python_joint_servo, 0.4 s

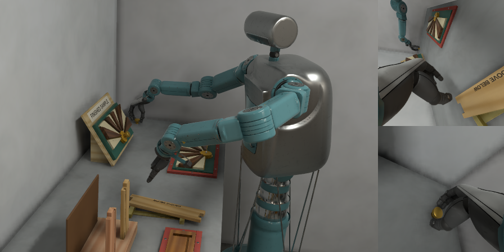R joints 50 44 -20 47 28 -54 31, 586 -608 787, 0 0 -100, 74 -67 0, 41, tips 15 19 124, 24 75 125, 6 75 125. L joints 98 55 -111 96 117 -33 -90, 542 220 863, 48 -2 -88, 19 98 8, 26, tips 15 -18 124, 15 -75 126, 7 -44 74. Torso joints 270. Base. Camera 614 1546 1529, -14 -93 -34, -99 12 7
right.servo_j([0.870, 0.776, -0.348, 0.812, 0.492, -0.940, 0.541])
right.gripper.move(0.041)
right.move_thumb(0.015, 0.019, 0.124)
right.move_index(0.024, 0.075, 0.125)
right.move_middle(0.006, 0.075, 0.125)
left.servo_j([1.713, 0.966, -1.944, 1.683, 2.039, -0.575, -1.577])
left.gripper.move(0.026)
left.move_thumb(0.015, -0.018, 0.124)
left.move_index(0.015, -0.075, 0.126)
left.move_middle(0.007, -0.044, 0.074)
torso.move(0.270)
base.move(0.000, 0.000, 0.000)

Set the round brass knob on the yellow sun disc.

right.gripper.move(0.029)
right.move_thumb(0.016, 0.025, 0.124)
right.move_index(0.024, 0.068, 0.125)
right.move_middle(0.006, 0.068, 0.125)
